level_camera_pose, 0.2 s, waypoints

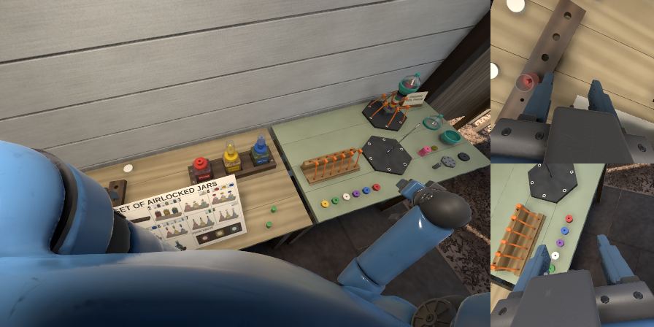R 515 571 235, 46 74 48, 71 1 -70, 68. L -509 701 257, -19 91 37, 87 -2 49, 50. Base. Camera 887, 0 86 51, 100 0 0
R629643309546574548571501430068 L373675314481591537587498549050 B500500500

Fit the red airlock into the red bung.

L364683306477591535582499557050
